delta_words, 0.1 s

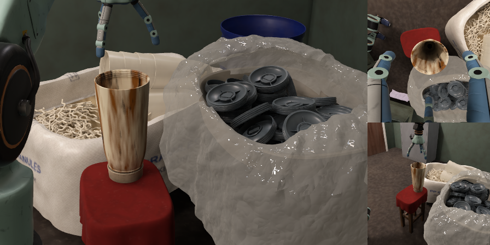R -142 362 1124, 1 100 -2, 39 1 92, 142, tips 0 -82 147, 71 41 147, -71 41 147. Camera 1184, 1 45 89, 100 -1 0

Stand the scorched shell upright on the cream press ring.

done
